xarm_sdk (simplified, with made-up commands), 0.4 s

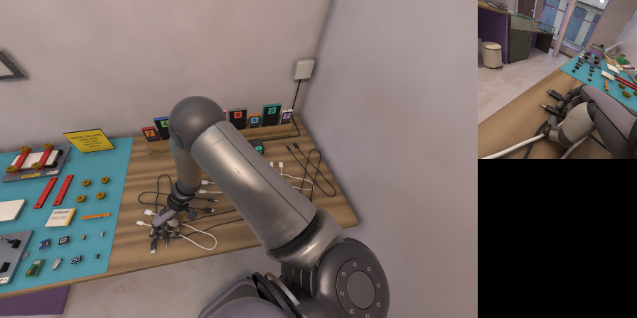R 385 34 851, -42 21 -88, 36 93 5, 7, tips 15 25 90, 15 54 91, 5 37 63, -9 34 56. Base. Head -35 52. Camera 112 -45 1483, 50 -36 -79, -58 -81 0
arm.set_servo_cartesian([385.4, 33.7, 851.5, 176.6, -27.9, 160.2])
arm.set_gripper_position(79)
arm.move_thumb(14.6, 25.1, 90.3)
arm.move_index(14.7, 53.7, 91.3)
arm.move_middle(5.3, 36.6, 62.9)
arm.move_ring(-8.5, 34.2, 55.9)
base.move(0.0, 0.0, 0.0)
head.move(-35.5, 52.1)

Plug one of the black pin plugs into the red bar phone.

arm.set_servo_cartesian([383.1, 35.1, 850.2, 176.6, -27.8, 160.2])
arm.set_gripper_position(82)
arm.move_thumb(14.2, 25.1, 90.4)
arm.move_index(14.4, 53.8, 91.3)
arm.move_middle(5.9, 36.7, 62.5)
arm.move_ring(-8.5, 34.2, 56.0)
base.move(0.0, 0.1, 0.0)
head.move(-35.4, 52.0)
